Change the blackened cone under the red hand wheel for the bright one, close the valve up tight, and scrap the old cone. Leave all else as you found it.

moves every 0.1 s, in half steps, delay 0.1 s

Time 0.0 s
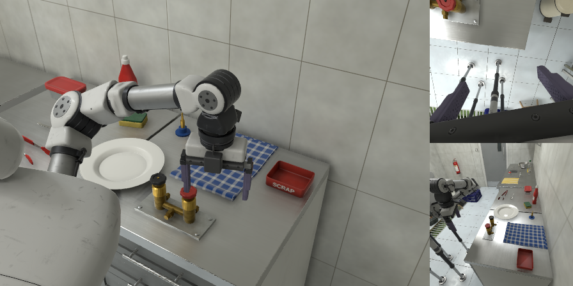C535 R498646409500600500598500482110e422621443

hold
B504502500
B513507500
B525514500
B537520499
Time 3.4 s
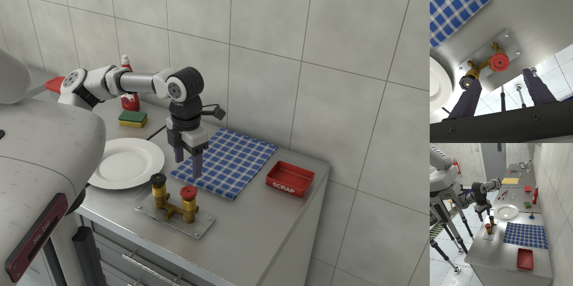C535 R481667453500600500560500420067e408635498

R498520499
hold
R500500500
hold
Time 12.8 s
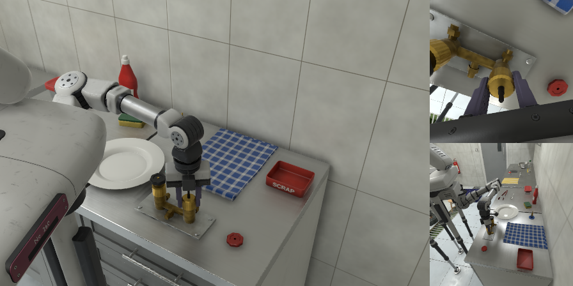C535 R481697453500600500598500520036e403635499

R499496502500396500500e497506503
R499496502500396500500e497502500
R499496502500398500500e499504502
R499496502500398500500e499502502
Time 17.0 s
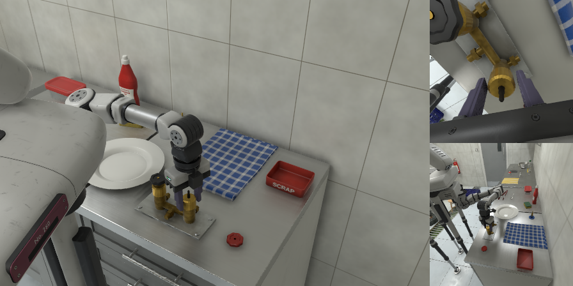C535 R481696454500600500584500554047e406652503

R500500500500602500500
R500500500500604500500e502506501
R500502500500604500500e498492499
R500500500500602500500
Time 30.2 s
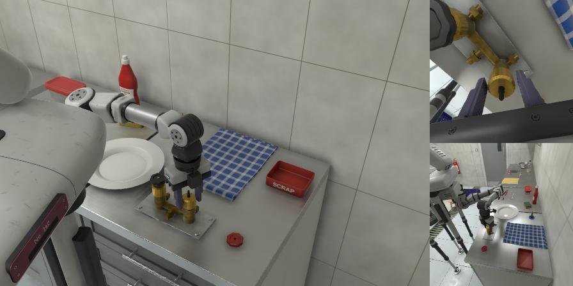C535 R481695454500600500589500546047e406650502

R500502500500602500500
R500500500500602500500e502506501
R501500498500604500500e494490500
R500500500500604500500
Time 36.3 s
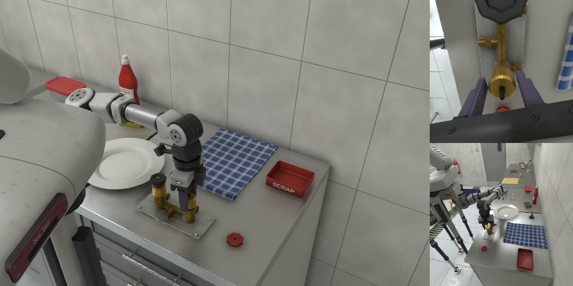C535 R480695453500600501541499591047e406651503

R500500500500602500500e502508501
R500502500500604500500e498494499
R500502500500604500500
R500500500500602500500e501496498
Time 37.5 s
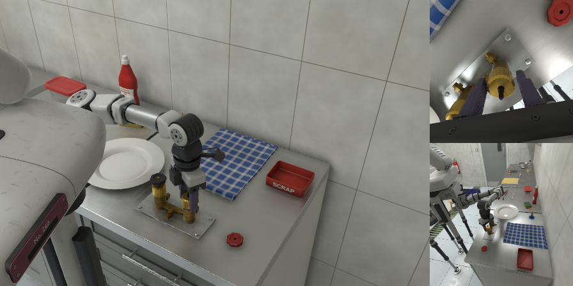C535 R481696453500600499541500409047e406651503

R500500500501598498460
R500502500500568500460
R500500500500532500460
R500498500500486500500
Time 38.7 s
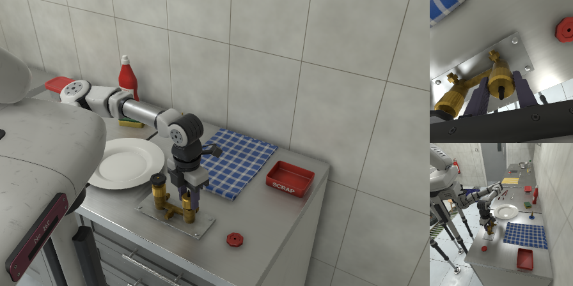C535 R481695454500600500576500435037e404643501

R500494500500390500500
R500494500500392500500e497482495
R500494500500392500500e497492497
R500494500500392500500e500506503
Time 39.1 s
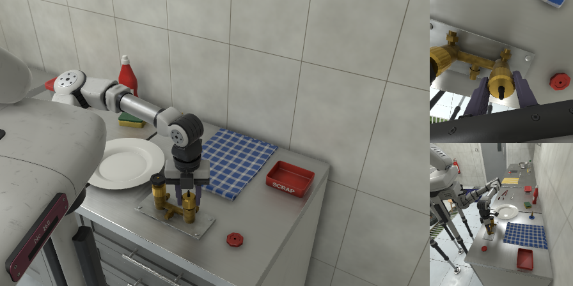C535 R481695454500600500600500510037e403636499

R500494500500392500500
R500494500498392499500e498498499
R500494500498392499500e497502500
R500494500500392500500e500506503
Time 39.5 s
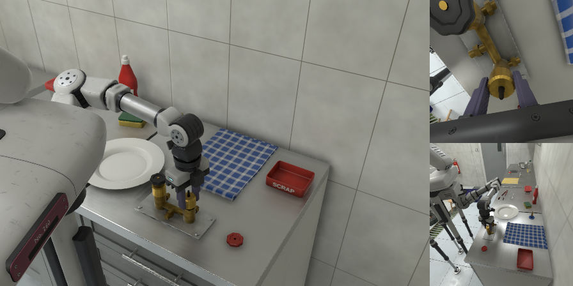C535 R481695454500600500562500578037e403635499

R500494500500390500500e500500500
R500494500500390500500e496492499
R500494500500392500500e500498500
R500494500500392500500e500498500
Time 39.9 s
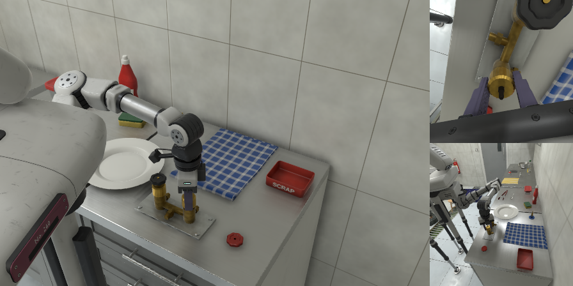C535 R481695454500600500487500599037e403635499

R498494499500392500500e502504501
R498494499500392500500
R498494499500392500500e500500500
R498494499500392500500e500500500
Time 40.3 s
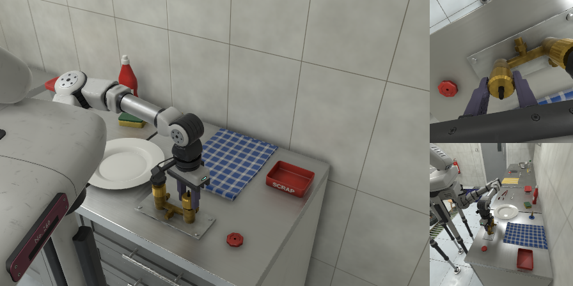C535 R481695454500600500420500560037e403635498

R500494500500392500500e500506503
R500498500500390500500e497498500
R501500498499398502500
R498500499499436502500
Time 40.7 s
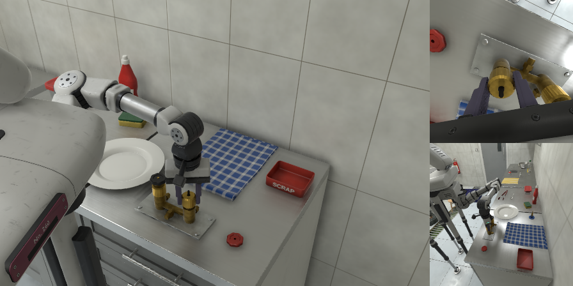C535 R481694454500600500401500483037e403635499

hold
R500500500
hold
R500496500
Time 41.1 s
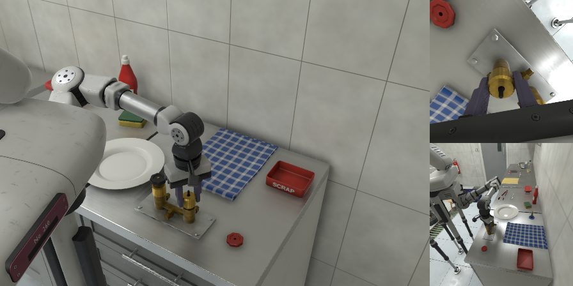C535 R481695453499600500410499457037e402632498

R500476500
R500452500
R498432499
R501424498e498478490
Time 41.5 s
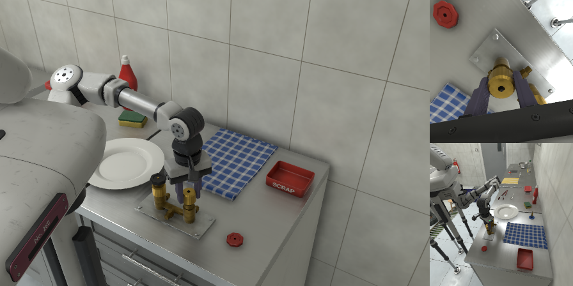C535 R481690454499600500410499457037e402630497

R506430500e510496498
R516448500e525512505
R531482500500506500500e539518507
R547516500500510500500e549518504
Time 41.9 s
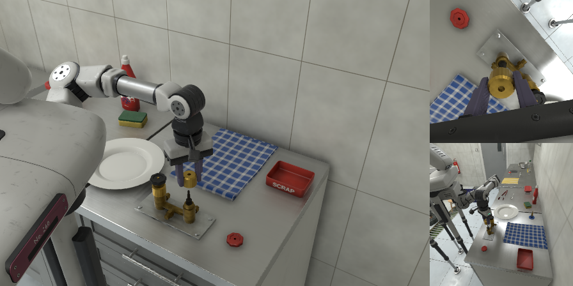C535 R482675453500600500410499457037e404628496

R558544499500512500500e557522504
R567560502501514498500
R571568500501516498500
R571570500500514497500
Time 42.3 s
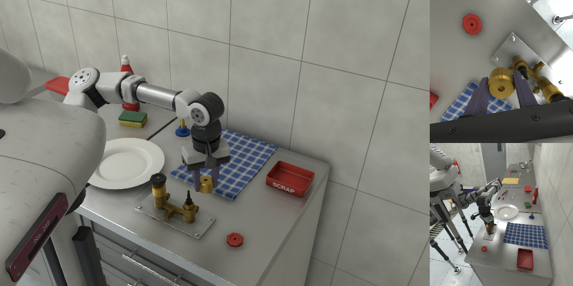C535 R494683454499600500406499465037e416633497

R571570500500514497500
R570568501501514498500
R564562499501512498500
R552554500500510497500
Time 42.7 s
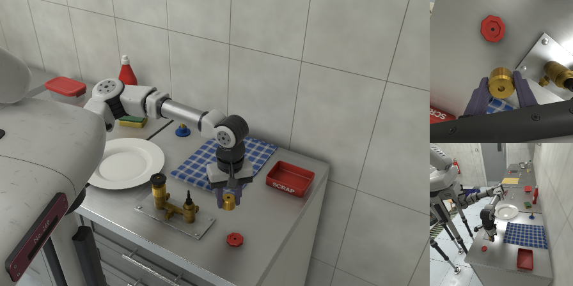C535 R509698454499600500403499475037e430641496

R537544500498510499500
R520538501500508500500
R508530499e506522502
R503522500501502498500
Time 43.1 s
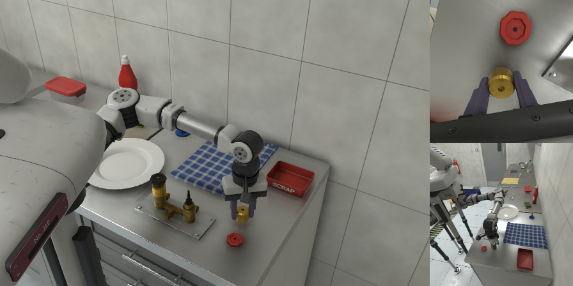C535 R517709454499600500402499482037e437646494

R500512500
R500506500500500500515
hold
hold
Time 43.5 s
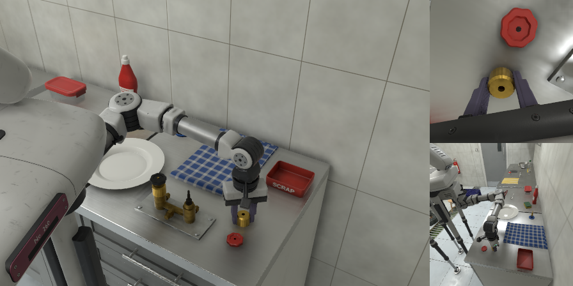C535 R517712454500600500401500483037e437649495

hold
hold
hold
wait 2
R500478500
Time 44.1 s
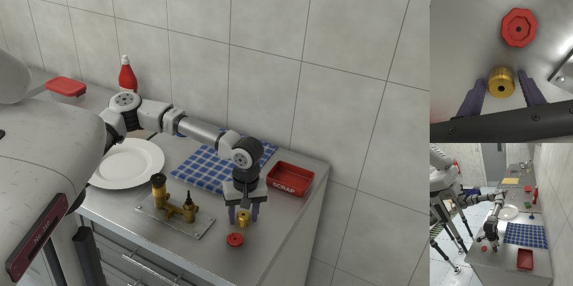C535 R517712454500600500401500483052e437649495

R500452500
R497428500
R492414501500500500496
R476416501
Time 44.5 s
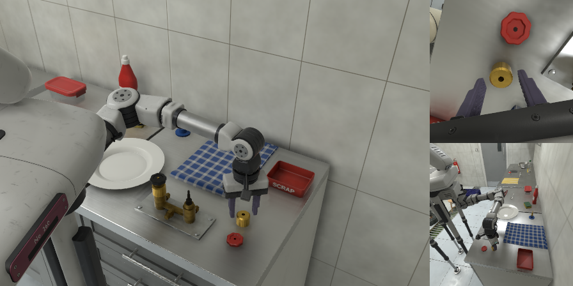C535 R517703454500600500401500483052e437644494

R456426499500502500489
R435440500
R419454500500500500492e432482516
R409464499
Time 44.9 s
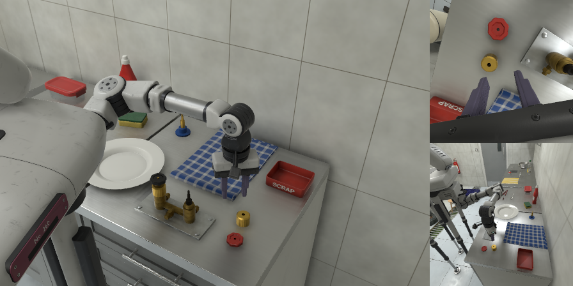C535 R508687454500600500401500483041e428636494

R408468501499500502493
R416474500
R428486499
R445506500
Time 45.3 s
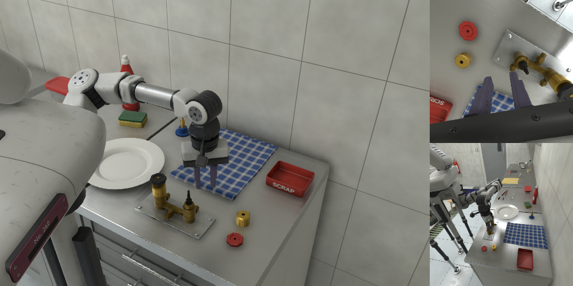C535 R490680454501600500401501483027e412633497

R460526500e469518508
R479542500e484526510
R492550501e495526509
R499546502
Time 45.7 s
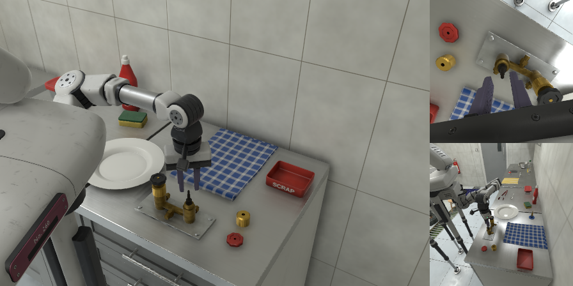C535 R481684453500600500401500483027e404636499

R500534500
R500518500
hold
hold
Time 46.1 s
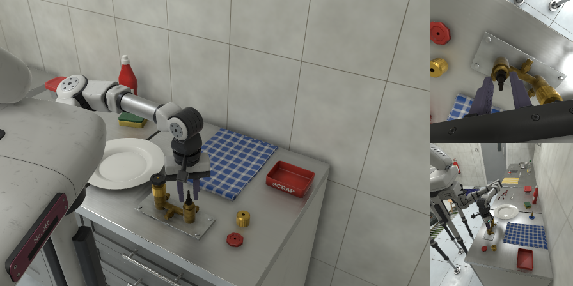C535 R481691454500600500401500483027e404639500

R500500500500500500473
hold
hold
hold
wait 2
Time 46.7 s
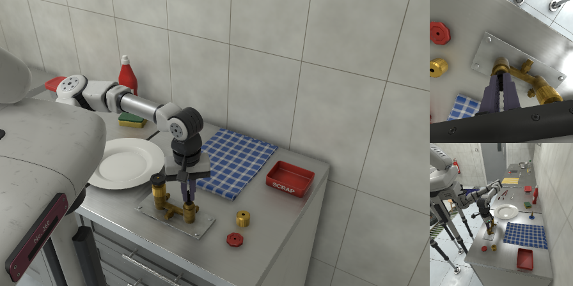C535 R481691454500600500401500483007e404639500

hold
hold
R500478500
R500454500
R502440501
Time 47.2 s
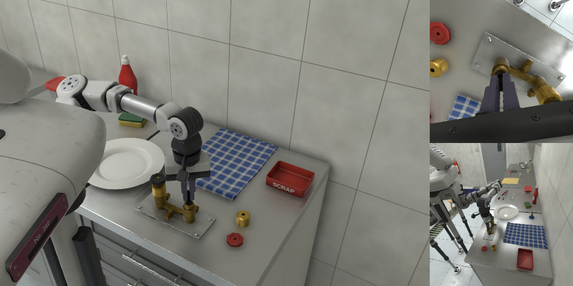C535 R481690454500600500401500483007e403639500

R503442505
R510460516
R519484530e507504501
R528516545e510520506
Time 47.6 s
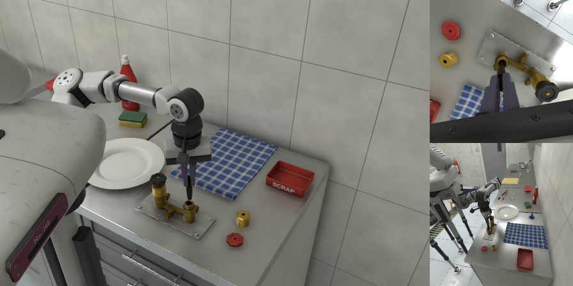C535 R481679455500600500401500483007e403634498

R533540551e511528509
R534552555e511530509
R534554555e511532509
R531550547e512530508
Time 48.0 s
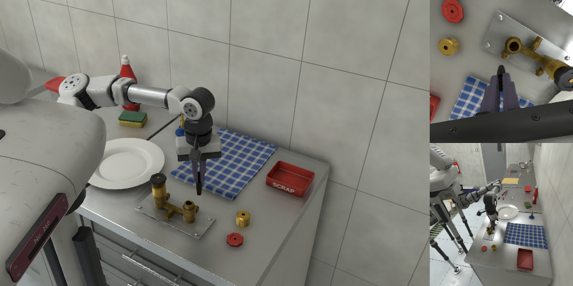C535 R488685466500600499401499483007e406639500

R524544536
R513538522
R505530507
R502516501
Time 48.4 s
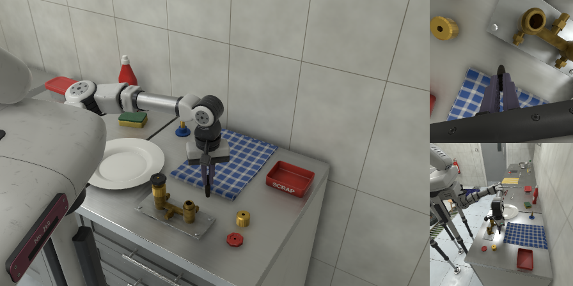C535 R493695474500600500401500483007e408644501

R500504500
hold
hold
R500504500
R500510500
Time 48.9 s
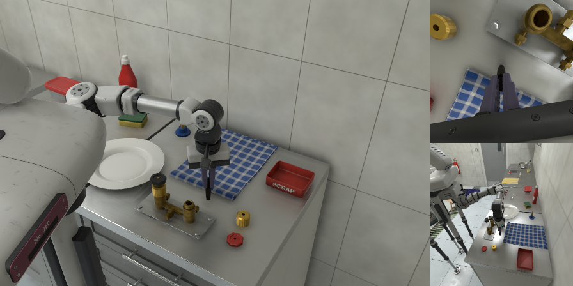C535 R493697474500600500401500483007e408645501

R500514500
R500514500
R500510500
R500504500500500500521
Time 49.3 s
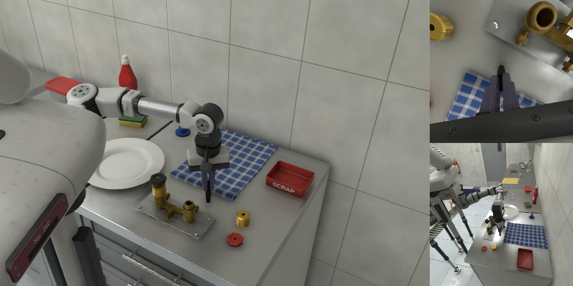C535 R493700474500600500401500483007e408647502

hold
R500502500
hold
hold
hold
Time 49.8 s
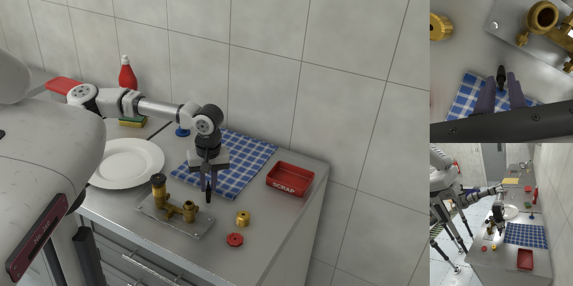C535 R493701474500600500401500483027e408647502

hold
hold
R500474500
R500448500
R500432500
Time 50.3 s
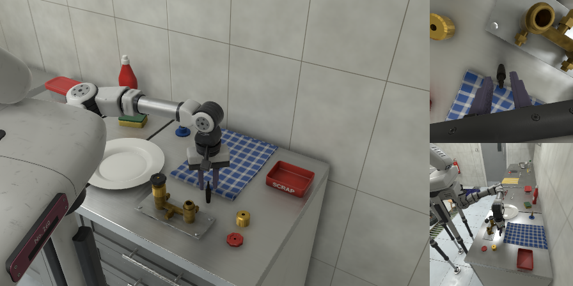C535 R493697474500600500401500483028e408646501

R497432503500498500500
R494446519500496500500
R490466539500492500500e482494500
R484486565500486500500e471506504
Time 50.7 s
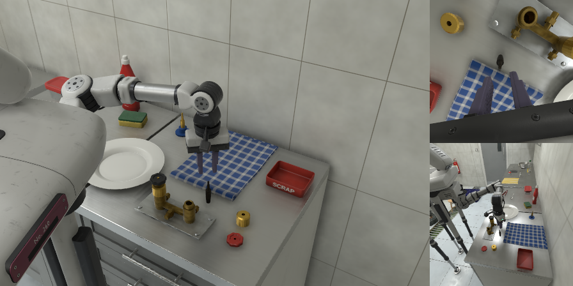C535 R492684476500600500402500481028e407639500

R477498586500482500500
R474502599500480500500
R473502603500480500500
R473504606502480501500
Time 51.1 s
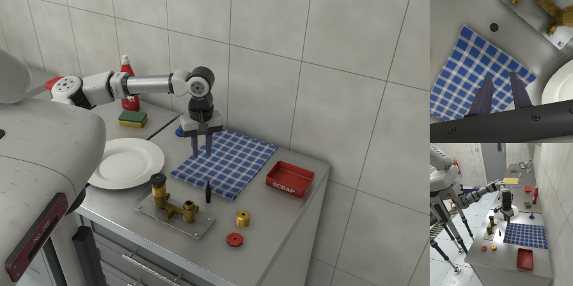C535 R487684495500600499405500468028e400640500

R473504606502480501500
R473502606500480500500
R473502606501478498500e490512502
R473502603503478500500
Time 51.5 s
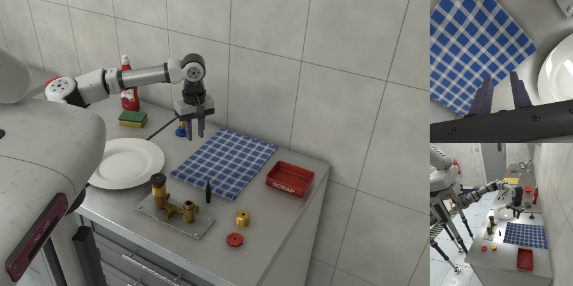C535 R481684518500600499411500454028e395642500

R473504603503480500500
R475502604501480498500
R475502604500478500500
R475502604502480501500
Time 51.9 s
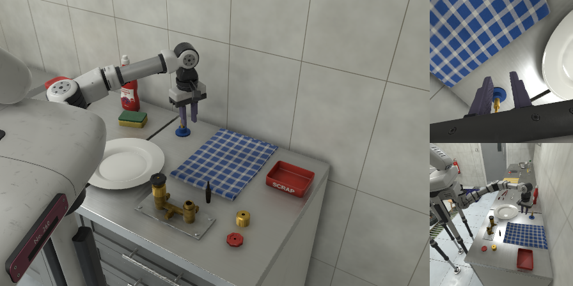C535 R475685540500600499419500441028e395643501

R476500600503480500500
R479502587503482500500
R483504572503486500500
R491512548502490501500
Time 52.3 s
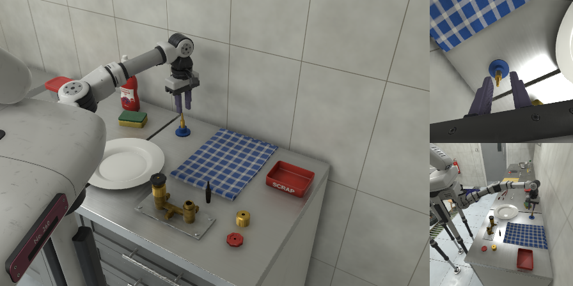C535 R470686560500600500428500430028e402644501

R498520524500492500500
R501516508501494498500
hold
hold
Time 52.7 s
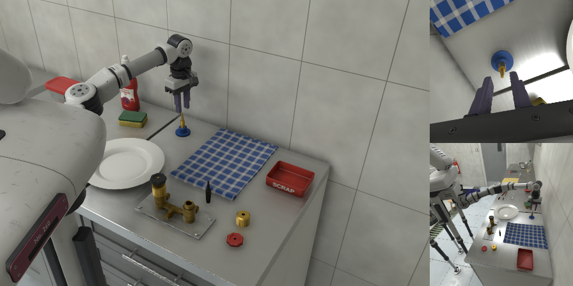C535 R468689565500600500432500426028e406646502

hold
hold
hold
R496514502
R493528505
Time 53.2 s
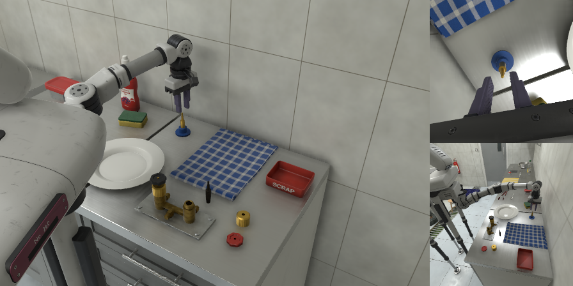C535 R469689565500600500432500426028e406646502

R495538503
R497536500
R499532502
R500524500
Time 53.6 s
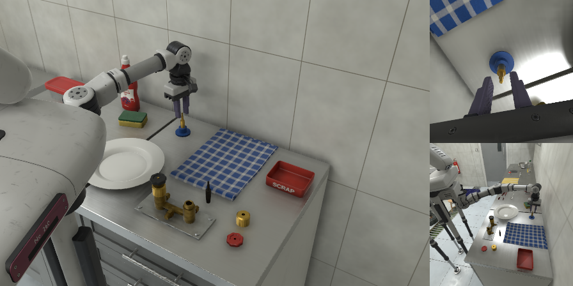C535 R468696565500600500432500426028e404649502

R500512500
hold
R500500500
R500500500500502500472
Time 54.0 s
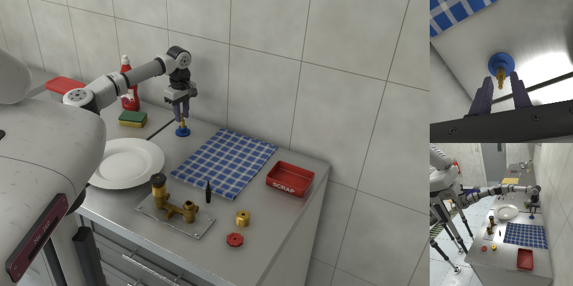C535 R467699565500600500432500426028e403651503

hold
hold
hold
hold
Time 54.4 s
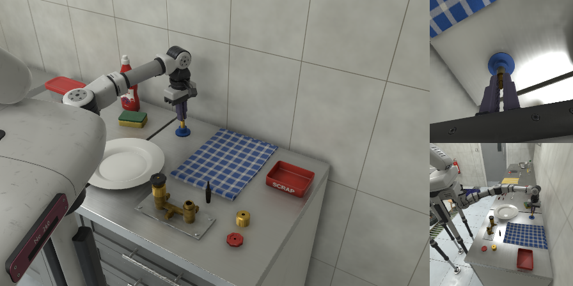C535 R467699565500600500432500427007e403651503

hold
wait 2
R500478500
R501456496
R503450481500502500500
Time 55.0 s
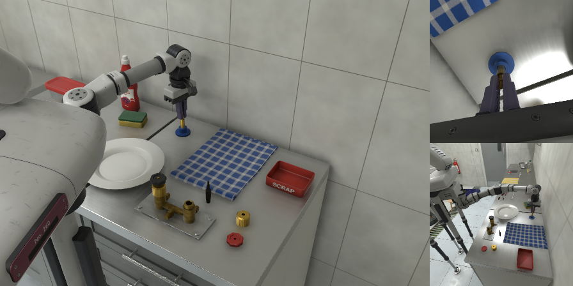C535 R468696565500600500432500427007e403650502

R504460464499506502500
R506474440499510502500
R509484416500514500500
R510488401500516500500
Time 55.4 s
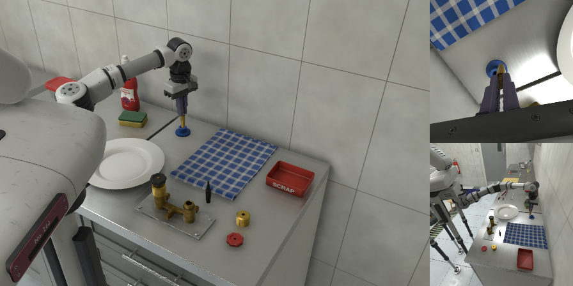C535 R469688555500600500428500431007e400645502

R510488396499516502500e454500495
R510490396499518502500e464498496
R510492396497518500500e473494495
R511490394497518500500e478492495
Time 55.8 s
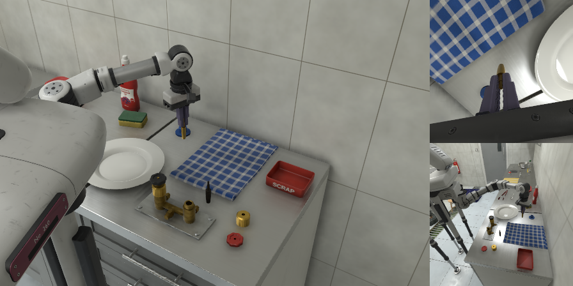C535 R471686534500600501420500440007e390644501

R513488395498518499500
R513488395500516500500
R511490394499516502500
R511490394497518500500
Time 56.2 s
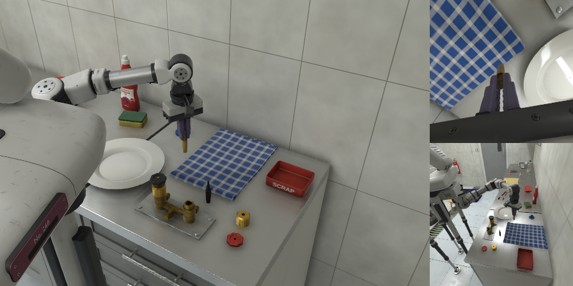C535 R474684511500600501413501451007e386641499

R513490395497518500500
R513488395499518502500e518490500
R511488394500518500500e523492501
R510490396498518499500
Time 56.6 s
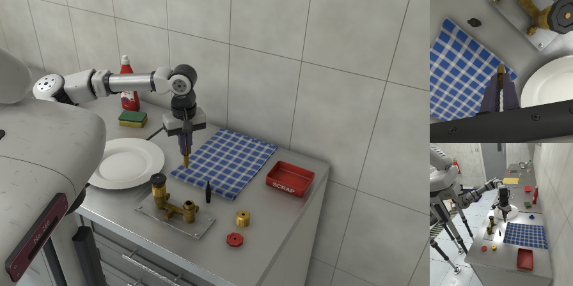C535 R477681489500600501407500463007e388639499

R511490397497516500500
R513490398499516502500
R512490403500516500500
R508492413500514500500e542488496
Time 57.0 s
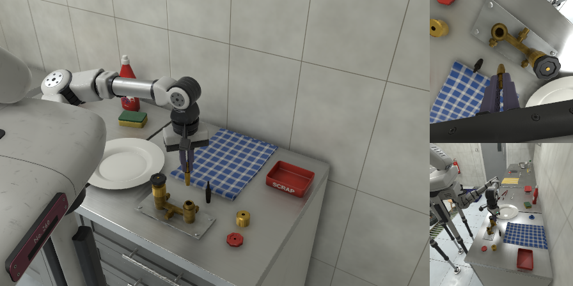C535 R479679467500600501403500474007e395635498

R507494430497512500500
R506504453497510500500
R504514474500508500500
R501512490500504500500
